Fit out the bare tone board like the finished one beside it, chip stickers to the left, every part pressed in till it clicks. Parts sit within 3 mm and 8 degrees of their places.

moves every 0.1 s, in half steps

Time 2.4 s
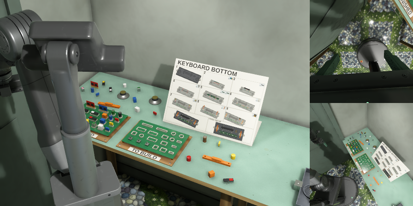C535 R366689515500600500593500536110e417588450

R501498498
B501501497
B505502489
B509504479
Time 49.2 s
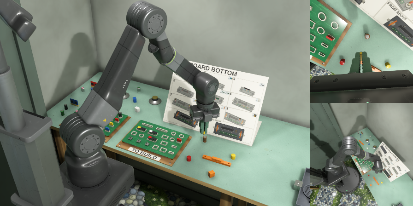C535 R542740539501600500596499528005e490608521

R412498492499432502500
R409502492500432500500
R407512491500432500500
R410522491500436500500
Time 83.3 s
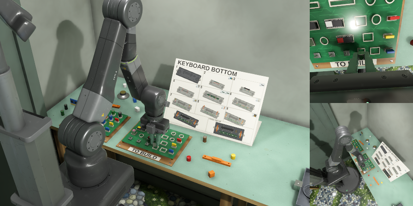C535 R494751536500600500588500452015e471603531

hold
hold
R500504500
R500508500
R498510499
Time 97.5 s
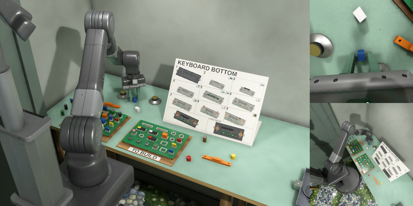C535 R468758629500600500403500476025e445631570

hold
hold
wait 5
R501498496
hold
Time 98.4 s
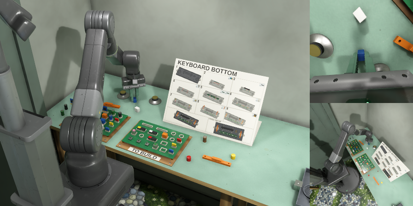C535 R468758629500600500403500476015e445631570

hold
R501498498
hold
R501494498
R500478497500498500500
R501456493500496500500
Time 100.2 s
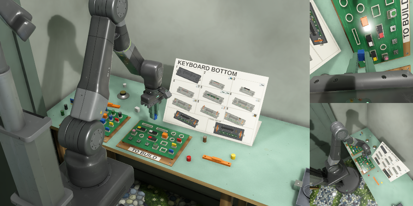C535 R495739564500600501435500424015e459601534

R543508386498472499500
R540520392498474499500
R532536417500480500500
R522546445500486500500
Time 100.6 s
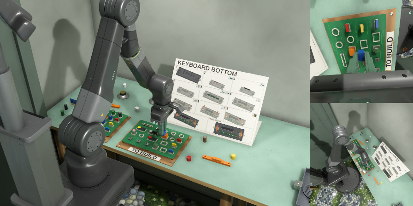C535 R503745544500600501449501414015e469600528

R511542472498492499500
R504530490498496499500
R498514499
hold
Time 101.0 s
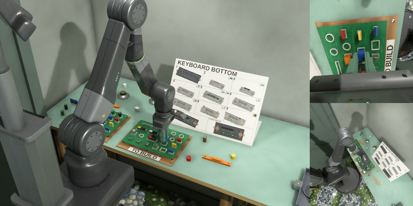C535 R504751542500600500452500412015e474605532

R498498499
hold
R498500499
R497504500
R496510502
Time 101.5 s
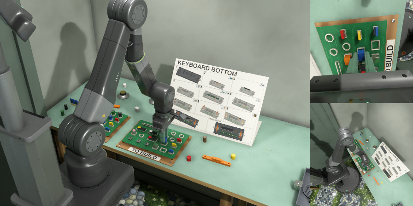C535 R503751542500600500452500413015e475605532

R497514500
R498516499
hold
R498506499
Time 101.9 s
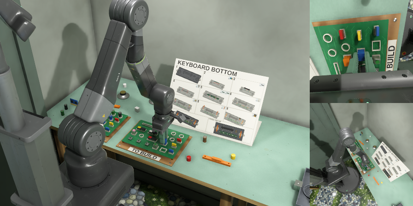C535 R503753542500600500451500413015e476607534

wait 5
R498500499
hold
hold
R498508499
R498516499
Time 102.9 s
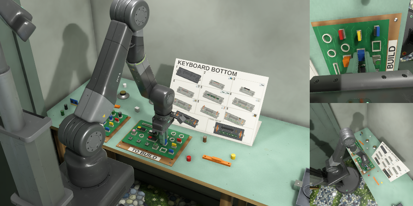C535 R503754542500600500452500413015e476607534

R498522499
R498528499
hold
R498528499
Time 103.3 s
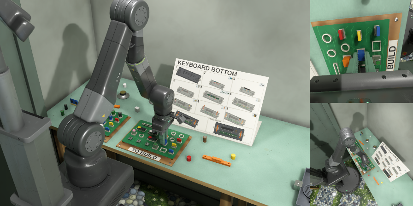C535 R503754542501600500452501413015e476608535

hold
hold
R498514499
R498502499499500502510
R498500499
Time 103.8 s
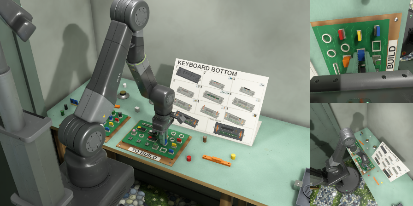C535 R503754542500600500452500413015e476607534

hold
hold
hold
R498498499
hold
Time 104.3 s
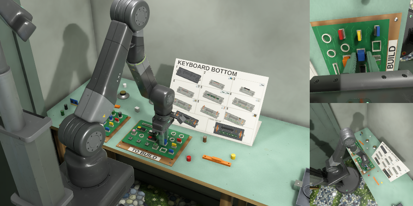C535 R503754542500600500452500413025e476607535

hold
hold
R498480499500500500504
R496460505
R482446532501504498500
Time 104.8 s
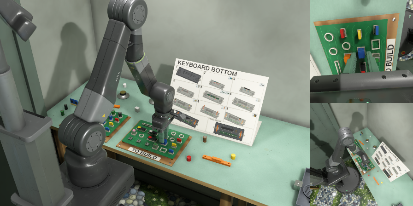C535 R503750543500600500451500413025e473604532

R468446568500506500500
R457462590500508500500
R452482601500510500500
R449494604500510500500
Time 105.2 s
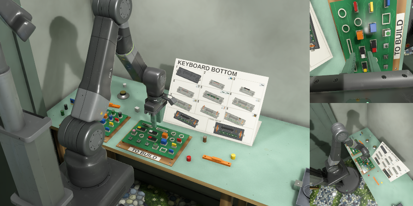C535 R494742561500600500446500416029e462601534

R449498604502510501500
R449500604502512501500
R451500606502512501500
R451502606502510501500
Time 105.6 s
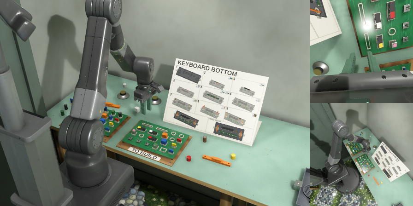C535 R483742584500600500439500421029e454605544

R452506601500510500500
R454518593501508498500
R460528579503506500500
R475532550502504501500
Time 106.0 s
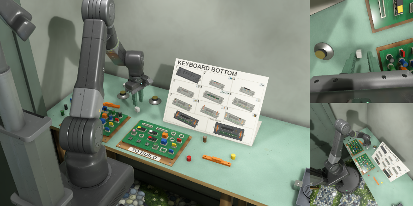C535 R473746604501600500434500425029e447613555

R489528522
R499516504502502501500
R501504498
hold
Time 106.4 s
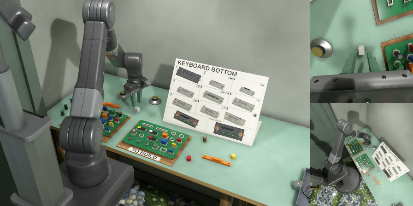C535 R472750608500600500433500426029e447617558

hold
hold
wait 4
R501510498
R503524497500502500500
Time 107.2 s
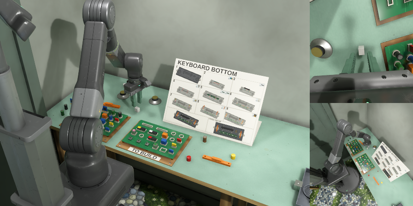C535 R472751607500600500433500426029e447617559

R501530496
R500528497
R498522499
R500512500
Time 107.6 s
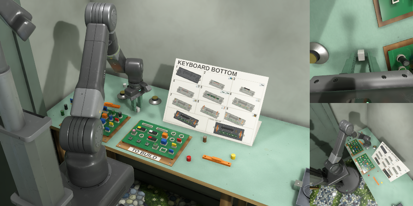C535 R472757607500600500433500426029e448621562

R501504498
hold
hold
R498498499500500500471
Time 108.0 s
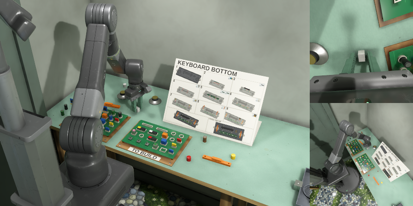C535 R473758607500600500433500426029e448621562

hold
hold
hold
hold
hold
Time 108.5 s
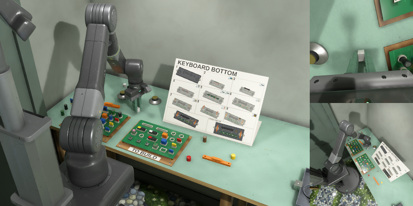C535 R472758607500600500433500426015e448621562

R500478497
R502454491
R512428471501498498500
R522416445500494500500
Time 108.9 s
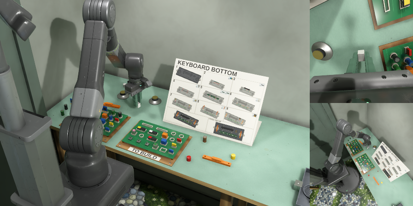C535 R474746603500600500434501425015e448615556

R532434414500492500500
R540462392500492500500
R546484383500490500500
R545494380498488499500
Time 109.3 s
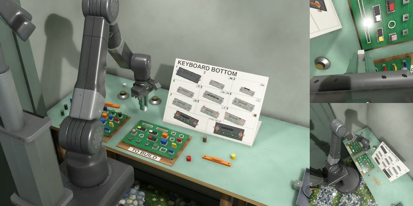C535 R483739580500600501439501421015e452603541

R545500380498488499500
R545500380498490499500
R547500379498490499500
R545500380500490500500
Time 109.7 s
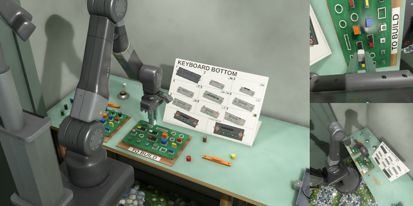C535 R493739555500600501446501416015e459598530

R546508383500490500500
R542520391498492499500
R532536414498494499500
R523548443498496499500
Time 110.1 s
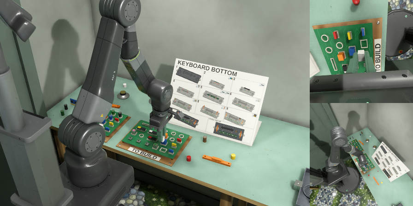C535 R501745534500600501450501413015e470598523

R512544471497496500500
R504530490
R498514499
hold
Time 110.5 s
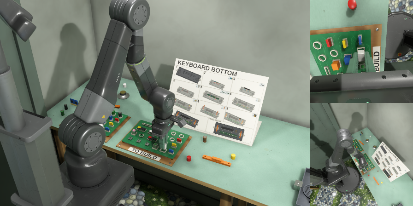C535 R503751531500600500452500412015e476603527

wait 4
R497500500
hold
hold
hold
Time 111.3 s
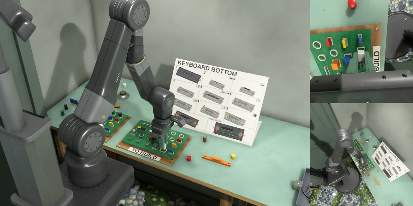C535 R502751532500600500452500412015e476603527

R498504499
R500510500
R500512500
R500512500
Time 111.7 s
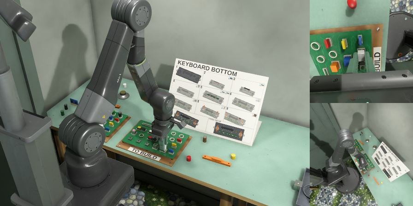C535 R503753532500600500452500412015e478605529

R498512499
R498516499
R498522499
R498524499
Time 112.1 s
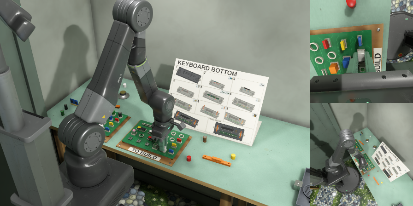C535 R502754532500600500452500412015e479606530

R498526499
hold
R498526499500500500500
hold
R498524499
R498512499
R498500499500500500510
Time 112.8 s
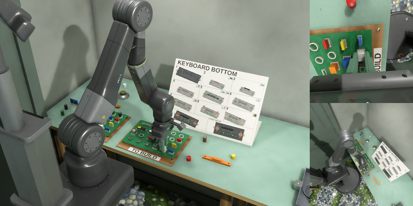C535 R502754532500600500452500412015e479606530

R498498499
hold
hold
hold
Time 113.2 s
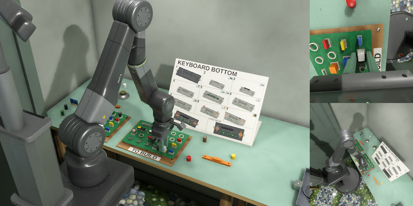C535 R502754532500600500452500412025e479606530

hold
R497480500500500500507
R496458507
R484446537
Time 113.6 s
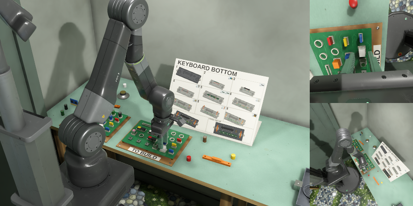C535 R502748533500600500452500412032e475603527

R471446573
R463462600
R460484611
R457496614
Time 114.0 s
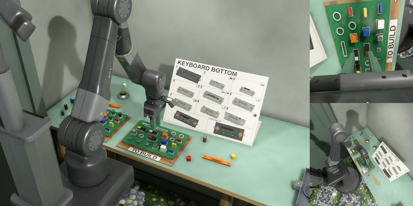C535 R494742555500600500452500412032e463599530

R457498614
R457500614
R457500614
R458500612
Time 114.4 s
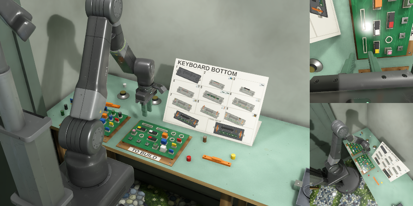C535 R484742580500600499452500412032e455603541

R458500612
R458500612
R458498612
R458498612
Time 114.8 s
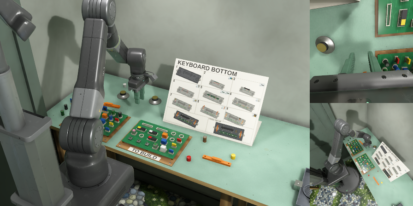C535 R475742605500600499452500412032e449610551

R458500612
R458500612
R460498613
R458498612
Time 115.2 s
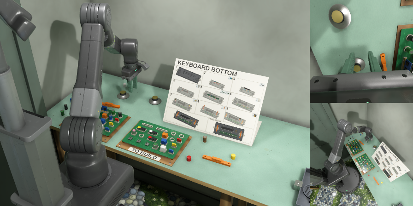C535 R466742630500600499452500412032e443621563

R458500612
R458502612
R460506611
R465516602
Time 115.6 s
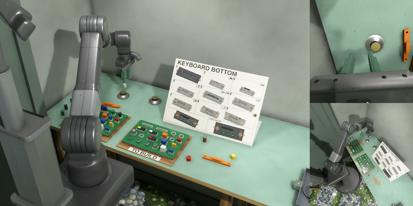C535 R457743655500600499452499412032e438637575

R469526587
R481532555
R492528525
R499514507
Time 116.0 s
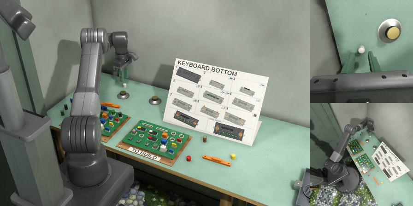C535 R453750665500600499452500412032e435653582

hold
hold
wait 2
R501498496
R502498494
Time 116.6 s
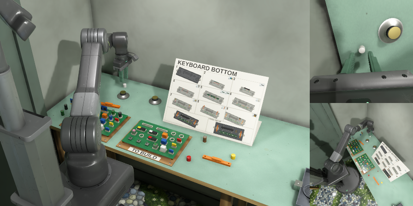C535 R453750665500600500452500412032e435653582

hold
hold
hold
R503512497
R501528496
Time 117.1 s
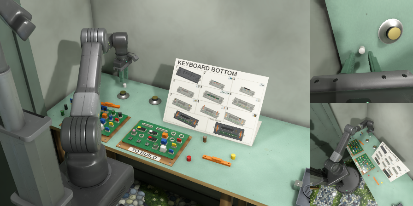C535 R453751665500600500452500412032e436653582

R501536496
R500534497
R500526497
R501514498
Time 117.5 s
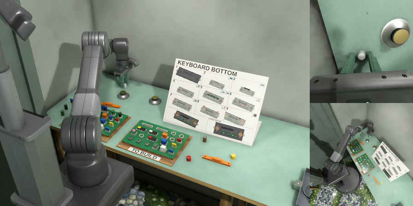C535 R453758665500600500452500412032e436658584

R501504498
hold
R500498497500500500468
hold
hold
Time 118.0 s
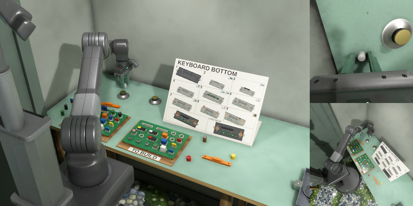C535 R453759665500600500452500412023e436658584

hold
hold
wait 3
R501478498
R501456493
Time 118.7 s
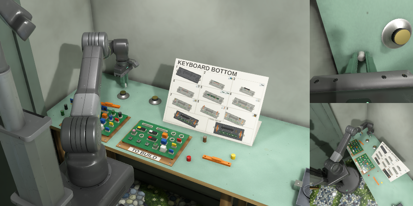C535 R453758665500600500452500412018e436657584

R504430471
R506418447
R511430420
R512458397
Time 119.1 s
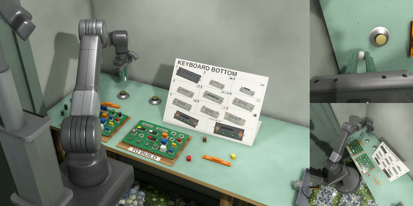C535 R455743655500600500452500412018e436639576

R513480384
R513492381
R514498380
R514498380
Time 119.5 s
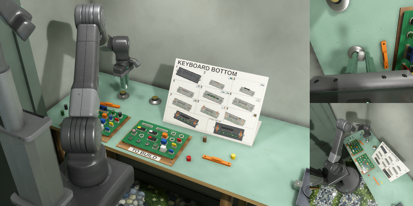C535 R458740630500600500452500412018e438620563

R514498380
R514498380
R514500380
R514500383
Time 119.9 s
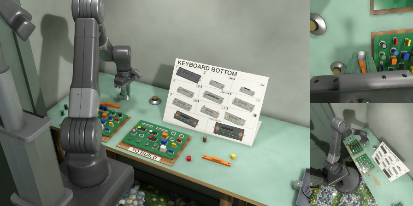C535 R461740604500600500452500412018e440609551

R514498383
R513498381
R513500381
R513500381
